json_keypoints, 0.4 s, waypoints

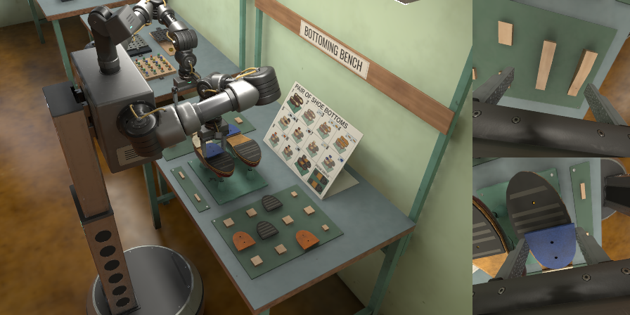R 359 -81 187, 0 0 -100, -100 -4 0, 71. L 401 268 191, 0 0 -100, -100 -4 0, 108. Base. Camera -173 -1308 1315, 34 67 -66, 89 -45 0
{"right": {"points": [359.1, -80.8, 306.9, 404.9, -79.0, 187.0, 313.9, -82.4, 186.8]}, "left": {"points": [401.5, 267.9, 311.3, 337.5, 265.3, 191.3, 465.3, 271.0, 191.2]}, "base": [0.0, 0.0, 0.000]}

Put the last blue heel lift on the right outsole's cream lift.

{"right": {"points": [364.1, 17.5, 297.2, 408.3, 19.6, 177.3, 320.3, 15.5, 177.1]}, "left": {"points": [401.3, 268.0, 311.2, 337.3, 265.3, 191.2, 465.1, 271.1, 191.1]}}
